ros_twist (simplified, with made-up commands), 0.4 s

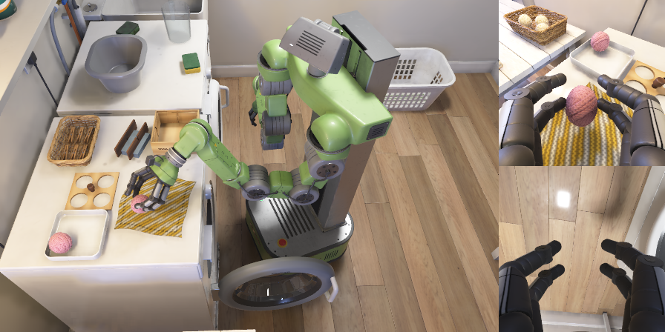R 9 -482 421, -1 -3 -100, 99 -17 0, 50, tips 18 -33 146, 18 33 147, -18 33 147, -18 -33 146. L 662 155 952, 83 28 -49, 32 -95 0, 39, tips 18 27 147, 18 -28 147, -18 -28 147, -18 29 147. Base. Camera 585 845 1914, -22 -57 -79, -93 36 0

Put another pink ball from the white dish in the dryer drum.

right_twist: {linear: {x: 0.000, y: 0.000, z: 0.000}, angular: {x: 0.00, y: 0.00, z: 0.00}}
right_gripper: {position: 0.051}
right_thumb: {thumb_x: 0.000, thumb_y: 0.000, thumb_z: 0.000}
right_index: {index_x: 0.000, index_y: 0.000, index_z: 0.000}
right_middle: {middle_x: 0.000, middle_y: 0.000, middle_z: 0.000}
right_ring: {ring_x: 0.000, ring_y: 0.000, ring_z: 0.000}
left_twist: {linear: {x: -0.228, y: 0.058, z: -0.007}, angular: {x: 0.00, y: -0.01, z: 0.06}}
left_gripper: {position: 0.039}
left_thumb: {thumb_x: 0.000, thumb_y: 0.000, thumb_z: 0.000}
left_index: {index_x: 0.000, index_y: 0.000, index_z: 0.000}
left_middle: {middle_x: 0.000, middle_y: 0.000, middle_z: 0.000}
left_ring: {ring_x: 0.000, ring_y: -0.003, ring_z: -0.002}
cmd_vel: {linear: {x: 0.000, y: 0.000}, angular: {z: 0.000}}
